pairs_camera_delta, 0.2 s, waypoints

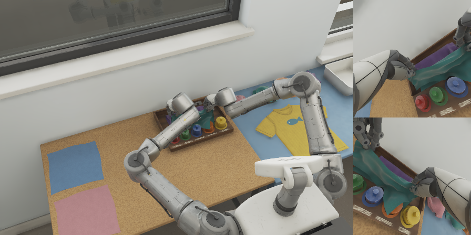R 175 -23 1699, 2 69 73, -38 -67 64, 0, tips 22 70 127, 25 82 135, 6 69 134, -11 74 131. L 1 -4 1648, 2 69 73, 38 67 -64, 0, tips 21 -64 130, 27 -76 136, 6 -82 134, -11 -76 132. Base. Camera 1338, -2 -68 -73

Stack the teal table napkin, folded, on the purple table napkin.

R: position x=-1 y=-1 z=+7 rotation rx=+0.1 ry=-0.1 rz=+0.1 thumb thumb_x=+0 thumb_y=+14 thumb_z=-8 index index_x=-2 index_y=-20 index_z=-5 middle middle_x=+0 middle_y=-4 middle_z=-2 ring ring_x=+0 ring_y=+0 ring_z=+0 | L: position x=+0 y=+0 z=+6 rotation rx=-0.1 ry=+0.6 rz=+0.4 thumb thumb_x=+2 thumb_y=-20 thumb_z=-12 index index_x=-4 index_y=+25 index_z=-8 middle middle_x=+0 middle_y=-1 middle_z=+0 ring ring_x=+0 ring_y=+0 ring_z=+0 | base forward=+0 left=-1 turn_left=+0.0
